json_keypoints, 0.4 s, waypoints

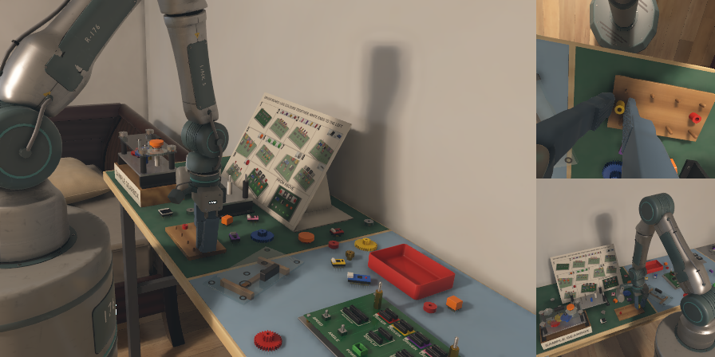R 326 244 822, 0 0 -100, -31 95 0, 19. Base. Camera 355 -786 1363, 10 93 -35, 100 -9 5
{"arm": {"points": [326.4, 244.4, 941.9, 332.1, 225.5, 822.0, 319.9, 262.4, 821.9]}, "base": [0.0, 0.0, 0.000]}

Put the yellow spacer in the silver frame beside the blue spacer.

{"arm": {"points": [327.0, 243.2, 941.2, 331.2, 228.8, 821.2, 322.1, 256.3, 821.1]}, "base": [0.3, 0.0, 0.000]}
